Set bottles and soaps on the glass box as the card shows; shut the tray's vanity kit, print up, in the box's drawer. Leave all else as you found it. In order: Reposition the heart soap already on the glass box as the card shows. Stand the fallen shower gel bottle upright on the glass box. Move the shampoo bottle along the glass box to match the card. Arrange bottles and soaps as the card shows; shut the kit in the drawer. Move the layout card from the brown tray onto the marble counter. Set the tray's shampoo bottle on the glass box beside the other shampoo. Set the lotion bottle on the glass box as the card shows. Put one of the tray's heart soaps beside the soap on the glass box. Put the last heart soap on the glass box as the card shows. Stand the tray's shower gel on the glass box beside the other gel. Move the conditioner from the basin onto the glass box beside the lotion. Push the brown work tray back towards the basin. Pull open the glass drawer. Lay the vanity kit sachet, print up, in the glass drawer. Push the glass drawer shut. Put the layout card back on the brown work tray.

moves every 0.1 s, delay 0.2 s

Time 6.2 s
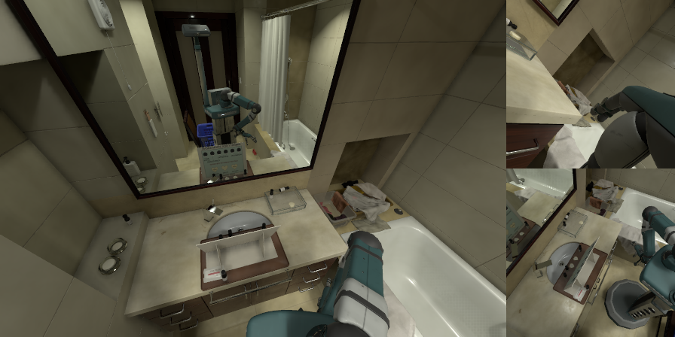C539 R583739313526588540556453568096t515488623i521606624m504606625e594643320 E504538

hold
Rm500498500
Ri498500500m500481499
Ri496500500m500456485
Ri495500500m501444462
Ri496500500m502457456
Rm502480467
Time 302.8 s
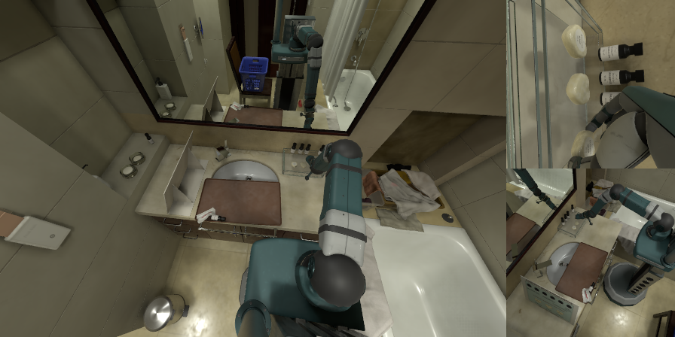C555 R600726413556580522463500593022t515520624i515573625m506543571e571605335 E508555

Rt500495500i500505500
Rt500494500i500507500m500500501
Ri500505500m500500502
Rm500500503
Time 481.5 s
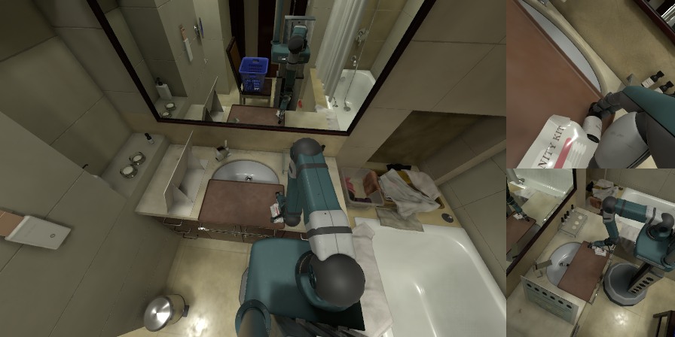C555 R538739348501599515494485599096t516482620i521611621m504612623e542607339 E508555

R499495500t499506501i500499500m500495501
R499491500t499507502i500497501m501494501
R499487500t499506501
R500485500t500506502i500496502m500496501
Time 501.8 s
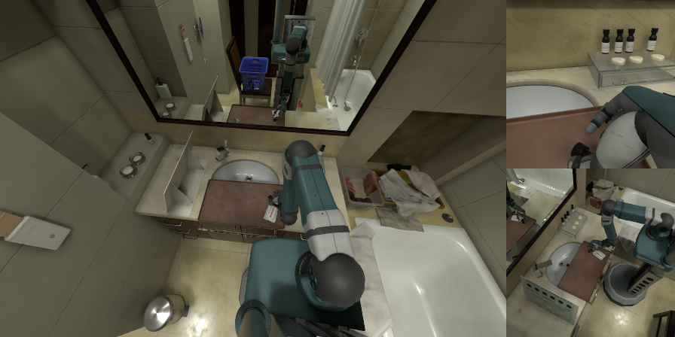C555 R527734360446575539559500581022t515521625i515572625m506543575e538612339 E508555

R497511502500499500500
R498506502
hold
hold
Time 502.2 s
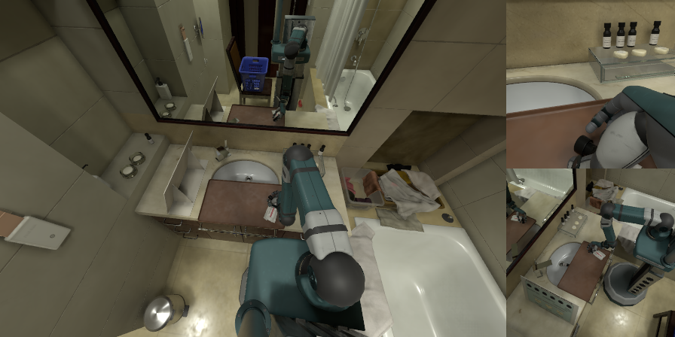C555 R526738361446574539558500581023t515520625i515573626m506543575e538616339 E508555

R500500500
hold
Rt500505500i500496500
Rt500507500i500495500
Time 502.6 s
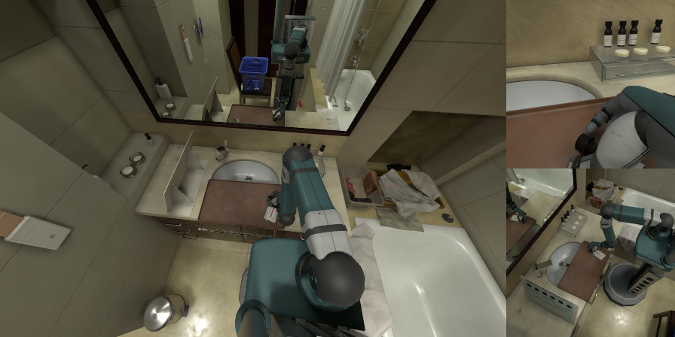C555 R526739361446575539558500581023t515520625i515573626m506543575e537616339 E508555

R501499500i500494500
Rt500506500i500494500
Rt500505500i500494500
Rt500505500i500494500
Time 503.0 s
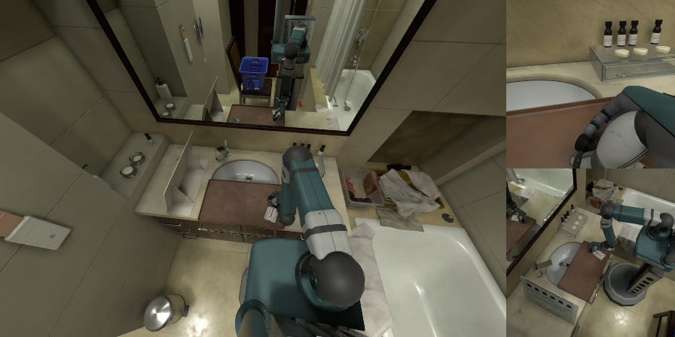C555 R526738361446575539558500581012t515528625i515567626m506543575e538616339 E508555

Rt500502499i500497499m500500499
Rt500503499i500497499m500500498
Rm500500497
Rm500500497
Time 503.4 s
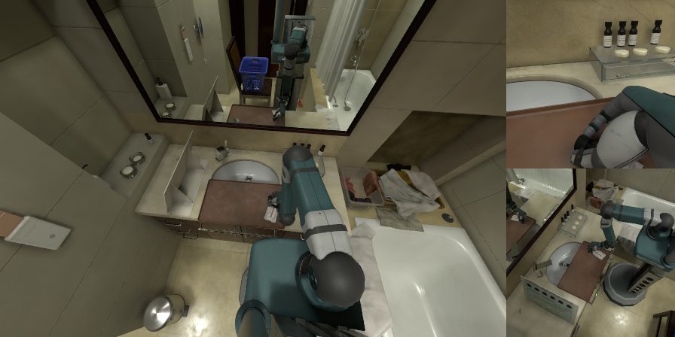C555 R526738361446575539558500581011t516528625i515565626m506544574e538616339 E508555

R501496500m500500497
R501489499
R501482498500500500500
R501477499
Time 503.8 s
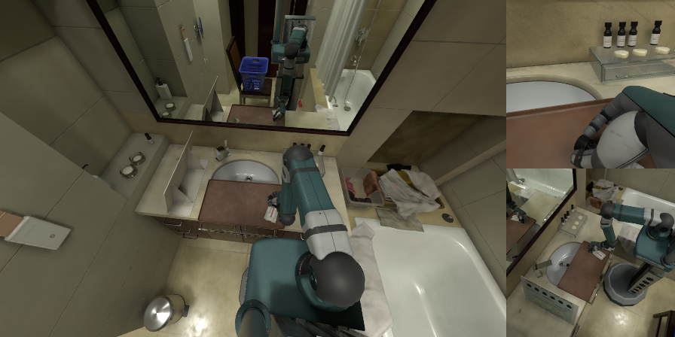C555 R526736361446575539559500581011t515528625i515565626m506544571e538614339 E508555

R499476500
R496476503500499500500t500504499i501496499
R492477505500498500500
R489479508500497500500
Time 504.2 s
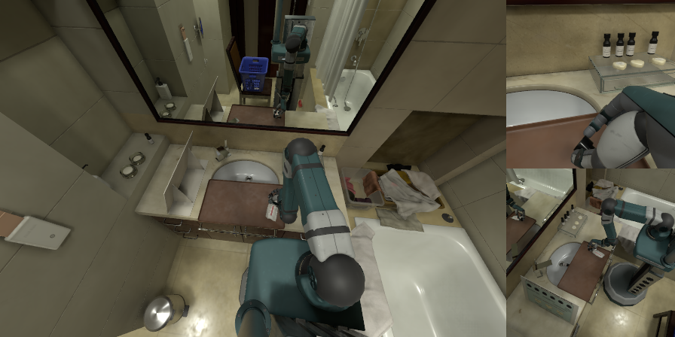C555 R526725362446575539558500581009t515529624i516564625m506544570e538604338 E508555

R488482509
R489485509500498500500
R493490505500498500500
R497496502
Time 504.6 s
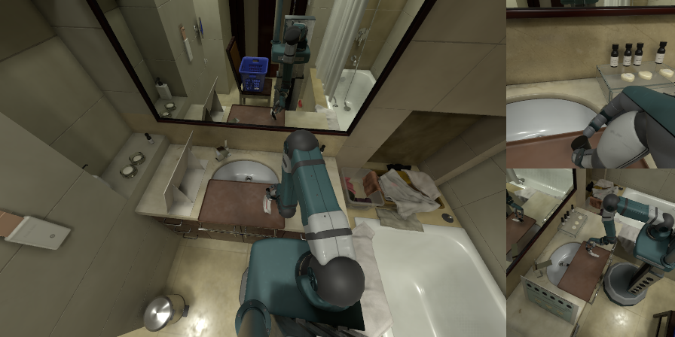C555 R522719365445575537555500583009t515530624i516564625m506544570e535595336 E508555

hold
hold
hold
hold
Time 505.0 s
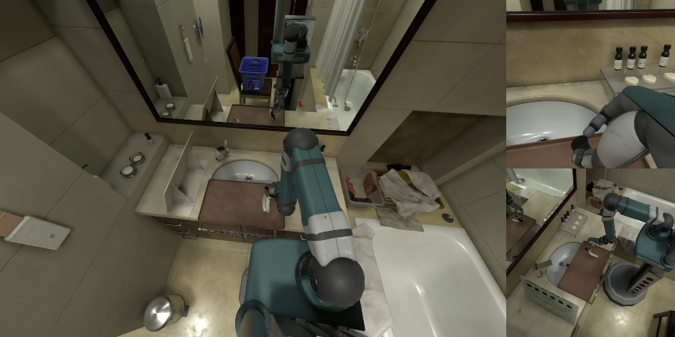C555 R521718365444575536555500584009t515530624i516564625m506544570e534594335 E508555

R493500498500498499500
R485501495499495498500
R480501494498493498500
R479501493498493497500
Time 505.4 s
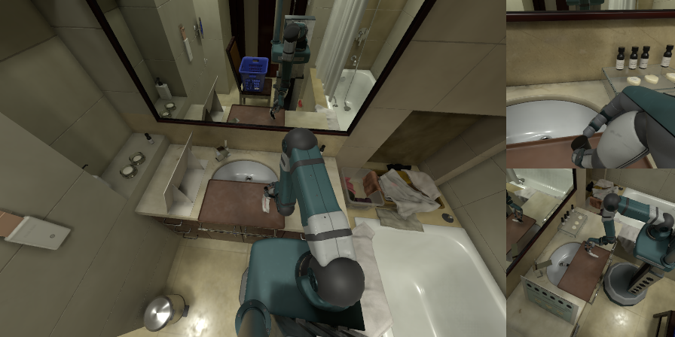C555 R518718364444576534552500586009t515530624i516564625m506544570e532594335 E508555

R479501493499492497500
R478501493499492497500
R477501493498492497500
R477501492498492497500
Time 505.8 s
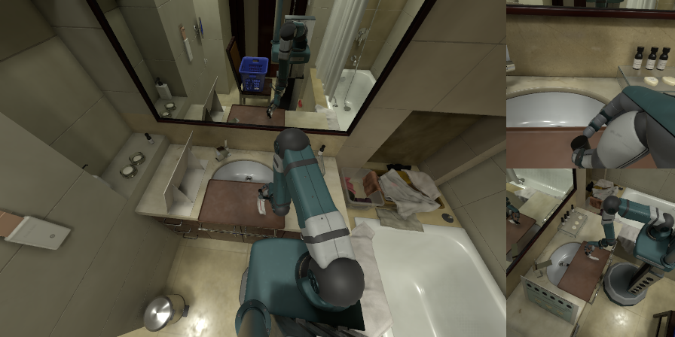C555 R509719361444579526542499591009t515530624i516564625m506544570e525592333 E508555

R478501492499492497500
R478501493499492497500t502503499i500498499
R480501493499492497500
R482500494499493498500
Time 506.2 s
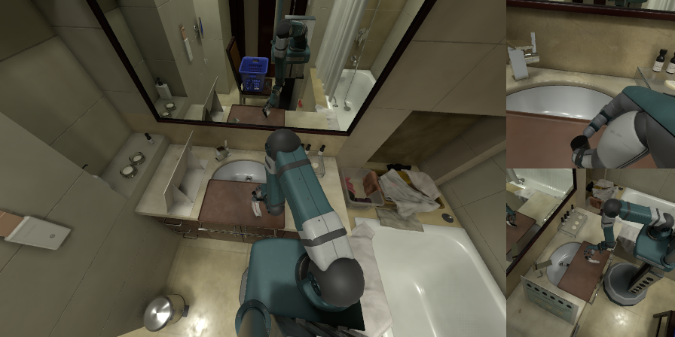C555 R500720358445582518531500595008t515530624i516564625m506544570e519591331 E508555

R489500496
hold
hold
hold
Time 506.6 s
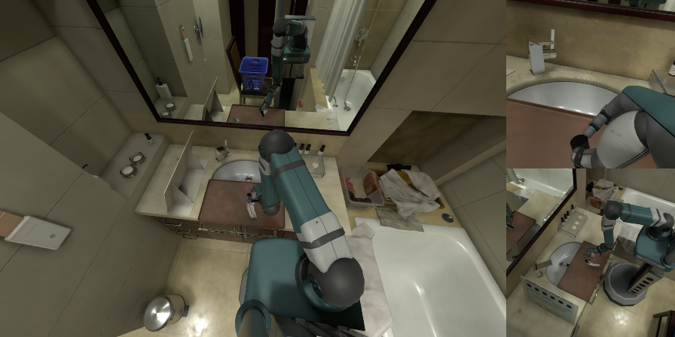C555 R495720356446583514525500597008t516530624i516564625m506544570e516590329 E508555

hold
R500503500
R500506500
R503506498500500500500
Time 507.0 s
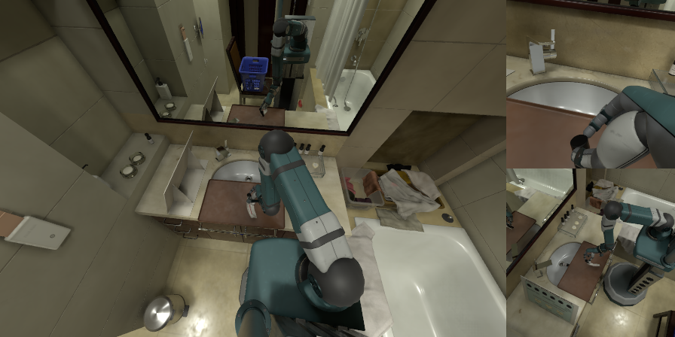C555 R495720356446583514525500597008t516530624i516564625m506544570e515591330 E508555

R505503495
R508501493500501500500t500502500i500497500
R508500493
R508501493500501500500
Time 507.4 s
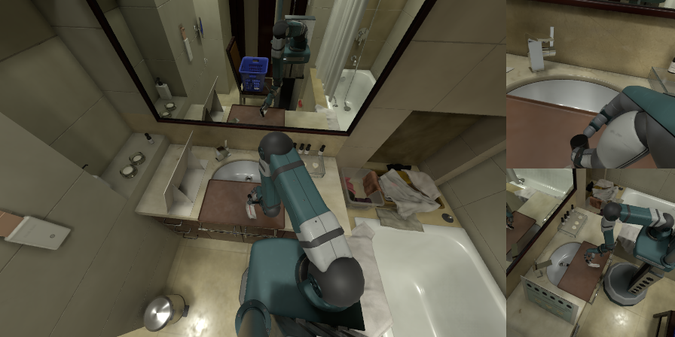C555 R497722354446583514526500597008t517530624i516564625m506544570e516593330 E508555

R509502493499502500500
R509502493
R507501494500501500500t499502500
R504501496t499503500i500497500m500500504
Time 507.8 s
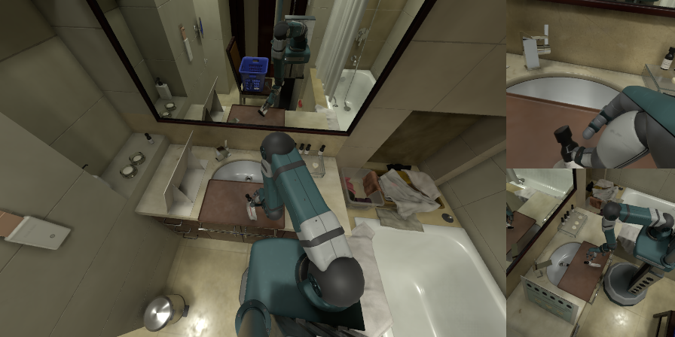C555 R501722351447583515528500596005t517532624i516562625m506544570e517594331 E508555

Rt499503500
Rt499504500i500497500
Ri500497500
Rt499503500i500497500
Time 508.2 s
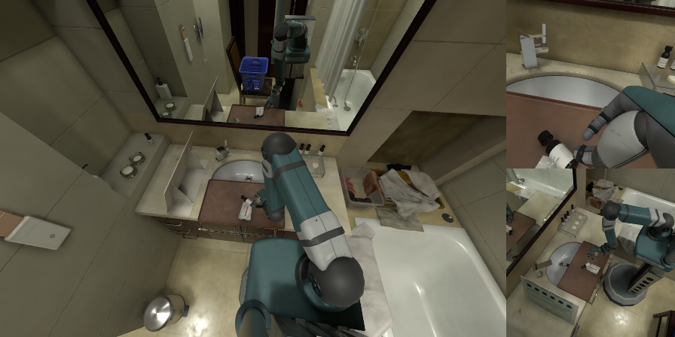C555 R502723350447583516528500596001t516535624i516559625m506543574e518594331 E508555

Rt500504500i500497500
Ri500496500
Rt500504500
Rt500504500i500496500
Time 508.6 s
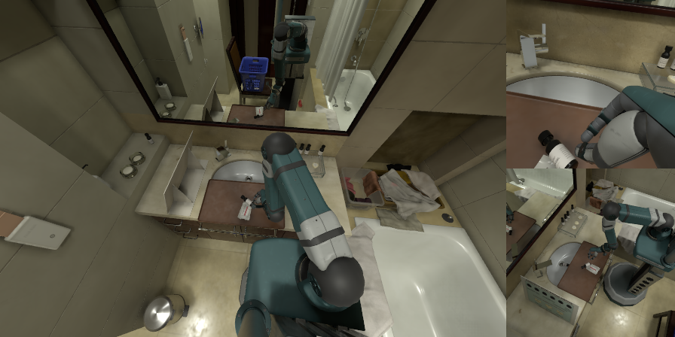C555 R502723350447583516528500596000t515539624i516556625m506544574e518594331 E508555

Rt500501500
Rt500502499i500497499m500500499
Rt500503499i500496499m500500498
Rm500500497
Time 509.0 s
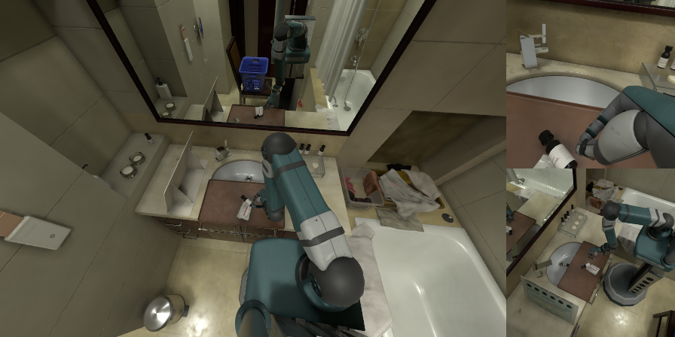C555 R501723350447583516528500596000t515541624i516553625m506544574e518594331 E508555

Ri500497499m500500497
hold
hold
hold
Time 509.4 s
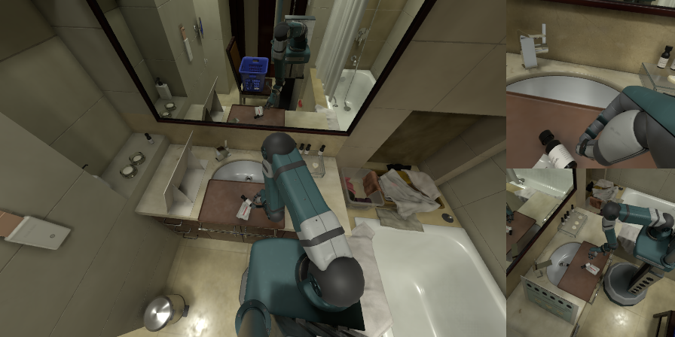C555 R501723350447583516528500596000t515541624i516553625m506544570e518594331 E508555

hold
hold
hold
hold
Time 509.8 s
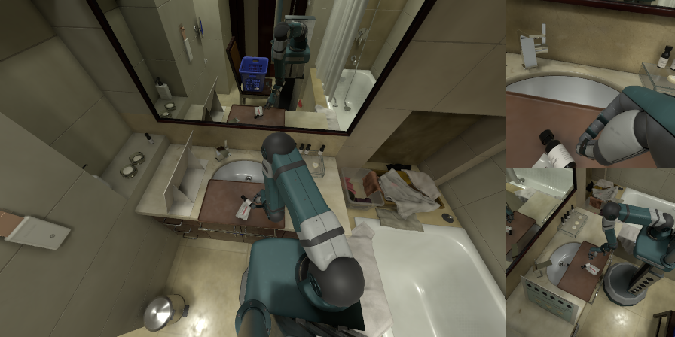C555 R501723350447583516528500596000t515541624i516553625m506544570e518594331 E508555

hold
hold
hold
hold
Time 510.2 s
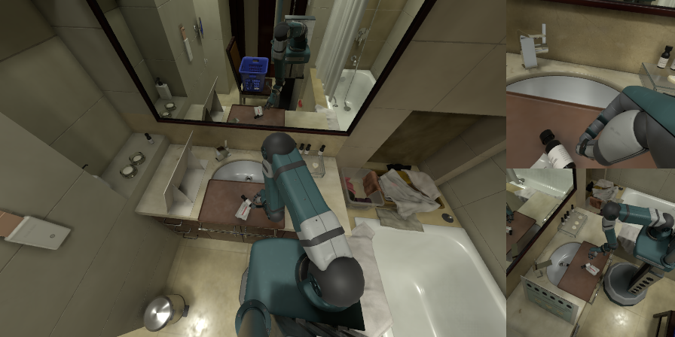C555 R501723350447583516528500596000t515541624i516553625m506544570e518594331 E508555

hold
R499500498500497497500t500501500i500499500
R497500496499493494500t500491501i499509501m500500501
R494500493499489489500t500481500i499519500m500500503
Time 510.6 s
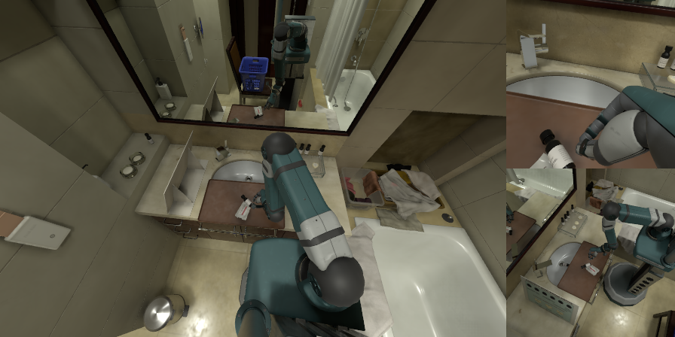C555 R501723350448584515527500596000t515541624i516553626m506544570e518594331 E508555

R491500491498485486500t500479500i499521500m500500504
R490501490498482484500m500500502
R489501489498480483500m500500501
R489501489498478483500
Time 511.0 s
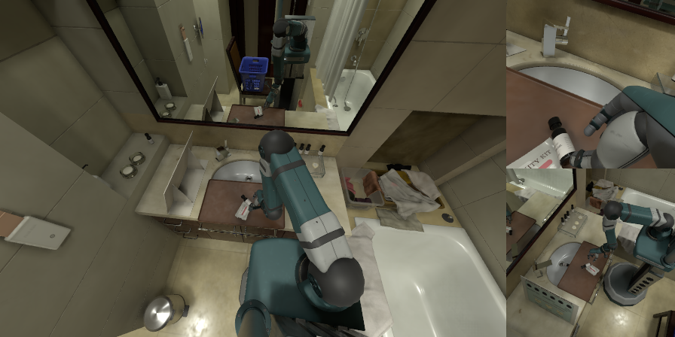C555 R499723346463593503506499600021t515521625i515573626m506544574e515589329 E508555

R489501489498478484500
R489501488498478485500
R489501488498477486500
R489502487498477486500
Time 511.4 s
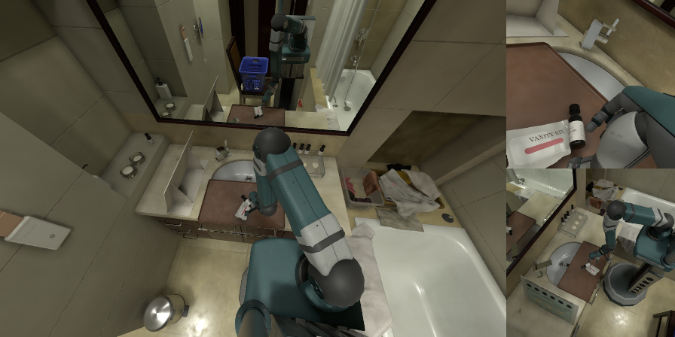C555 R495724340489599492470505595025t515519625i515575626m507544574e510584324 E508555

R489502488498477486500
R489502488499476487500
R489502487499476488500
R490502488498478489500
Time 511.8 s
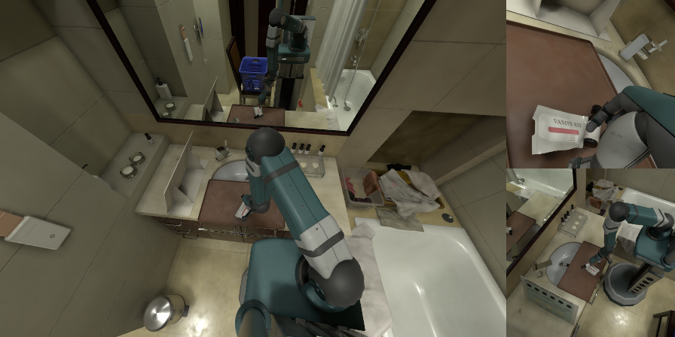C555 R492725336510599490445514582025t515519625i515575626m507544574e506581320 E508555

R491503489498480490500
R493507491499483492500
R495512493499488495500
R497516496499494497500
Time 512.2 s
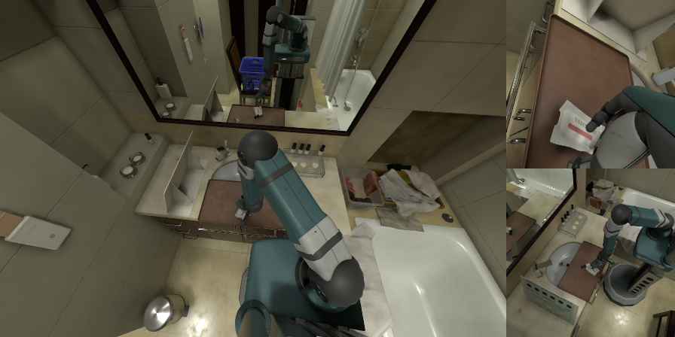C555 R489727332527596494426525562025t515519625i515575626m507544574e501581317 E508555

R498518498500497499500
R499518499500499500500
R499516500
R500509500
